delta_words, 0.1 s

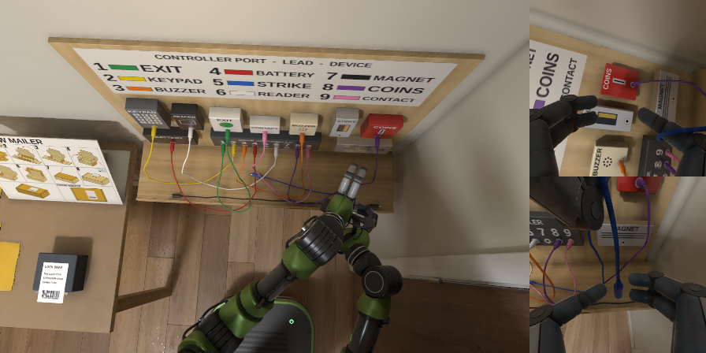R 221 1083 157, 15 50 85, 99 -15 -8, 26, tips 0 -22 130, 12 21 130, -12 21 131. L 215 941 222, 49 14 86, 8 97 -21, 48, tips 0 33 130, 12 -32 131, -12 -32 131. Base. Camera 1268, -2 98 22, 100 2 0

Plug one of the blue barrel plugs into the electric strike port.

R away 2 tipaway 0 open 1t500500500i500500500m500501500 L right 0 open 1t500500500i500500500m500500500 B500500500
